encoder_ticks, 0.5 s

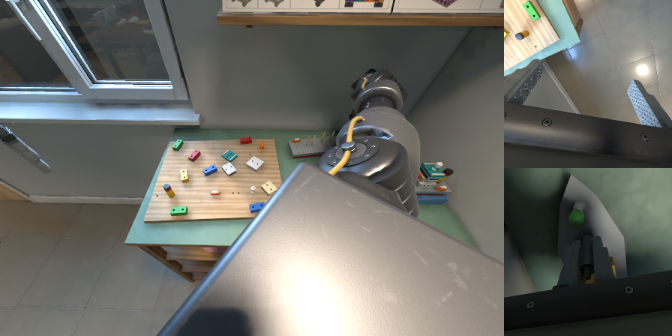R joints 53 83 -111 24 -51 48 5, 145 -892 66, 0 0 -100, -71 70 0, 13. L joints 147 -5 -144 93 -26 55 -168, 518 57 411, 0 0 -100, 0 100 0, 110. Torso joints 831. Base. Head -52 50. Camera 97 -61 662, 39 -50 -77, -79 -62 0
2647,2989,781,2325,1470,2591,2108,13,3726,1991,412,3104,1747,2670,132,110,831,0,0,2048,1456,2620

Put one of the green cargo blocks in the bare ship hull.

2647,2988,779,2323,1469,2593,2107,78,3726,1990,412,3104,1747,2669,132,110,831,0,0,2048,1457,2620
